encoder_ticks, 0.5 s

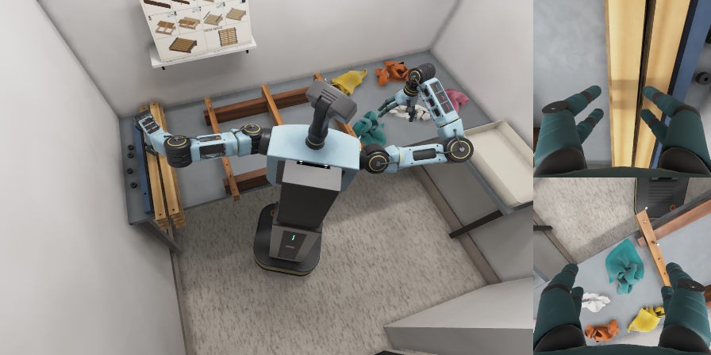R joints 144 81 -116 117 -70 111 128, 358 -349 317, 1 0 -100, 0 100 0, 112, tips 19 -66 131, 19 66 131, -19 66 131, -19 -66 131. L joints 70 127 -94 83 105 -72 -109, 112 704 111, 0 0 -100, -48 88 0, 54, tips 19 35 130, 19 -35 131, -19 -35 131, -19 35 131. Torso joints 682. Base. Camera -550 83 1245, 47 7 -88, 17 -98 2
3687,2965,732,3378,1257,3306,3506,112,19,-66,131,19,66,131,-19,66,131,-19,-66,131,2840,3497,981,2992,3247,1229,811,54,19,35,130,19,-35,131,-19,-35,131,-19,35,131,682,0,0,2048

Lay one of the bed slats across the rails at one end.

3685,2961,731,3374,1256,3302,3504,112,19,-66,131,19,66,131,-19,66,131,-19,-66,131,2839,3494,983,2992,3246,1228,813,54,19,35,130,19,-35,131,-19,-35,131,-19,35,131,682,0,0,2048
